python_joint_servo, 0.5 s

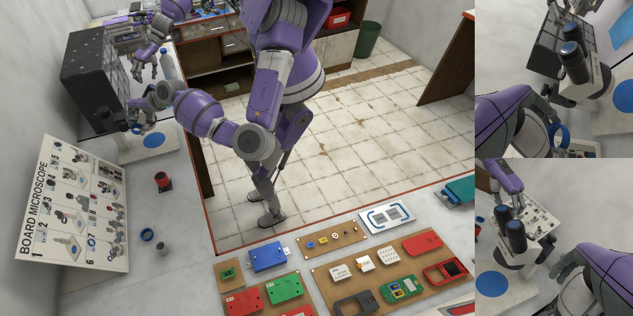R joints 60 79 -73 120 41 -16 31, 439 -221 972, 28 19 -94, 77 54 34, 53, tips 15 13 125, 24 80 126, 6 81 125, -10 40 66. L joints 46 41 -50 120 20 -55 -1, 492 77 977, 53 13 -84, -51 83 -20, 35, tips 15 -21 124, 24 -70 126, 6 -71 125, -10 -44 55. Torso joints 508. Base. Camera 317 830 1584, -13 -63 -77, -95 29 -8
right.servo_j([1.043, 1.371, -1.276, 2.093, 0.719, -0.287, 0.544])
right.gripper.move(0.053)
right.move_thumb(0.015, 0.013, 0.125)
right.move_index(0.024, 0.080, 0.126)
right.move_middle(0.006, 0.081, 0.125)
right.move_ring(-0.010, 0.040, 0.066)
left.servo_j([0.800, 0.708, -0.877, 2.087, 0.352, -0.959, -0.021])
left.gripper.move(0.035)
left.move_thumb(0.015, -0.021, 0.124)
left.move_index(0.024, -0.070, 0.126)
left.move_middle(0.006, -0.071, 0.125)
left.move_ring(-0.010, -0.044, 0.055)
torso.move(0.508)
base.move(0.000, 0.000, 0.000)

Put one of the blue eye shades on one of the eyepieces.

right.servo_j([1.044, 1.372, -1.276, 2.093, 0.721, -0.288, 0.542])
right.move_index(0.024, 0.081, 0.126)
right.move_ring(-0.010, 0.040, 0.065)
left.servo_j([0.793, 0.501, -0.951, 2.348, -0.033, -1.281, 0.065])
left.gripper.move(0.020)
left.move_thumb(0.016, -0.040, 0.120)
left.move_index(0.023, -0.061, 0.124)
left.move_middle(0.006, -0.064, 0.123)
